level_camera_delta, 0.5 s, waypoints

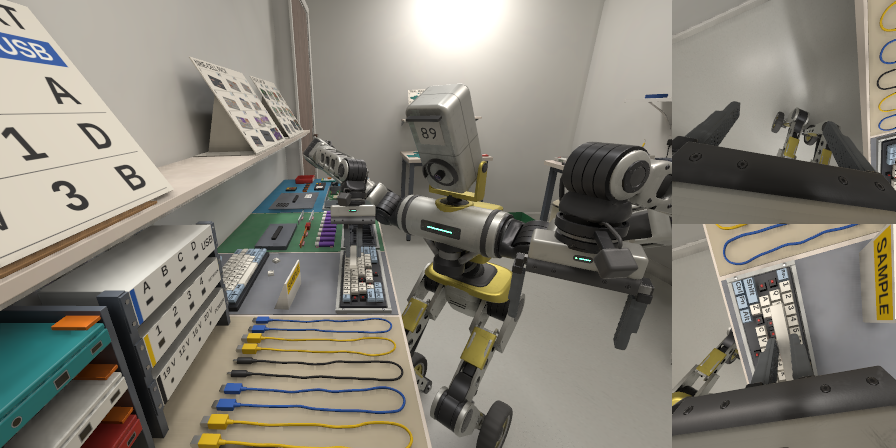R 32 346 721, -2 95 -32, -100 0 6, 17. L 304 286 355, 0 100 1, -82 0 57, 110. Base. Camera 1239, -1 35 94, 100 4 0

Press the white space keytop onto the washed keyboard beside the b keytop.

R560531508500499499497 L500500500 B500500500
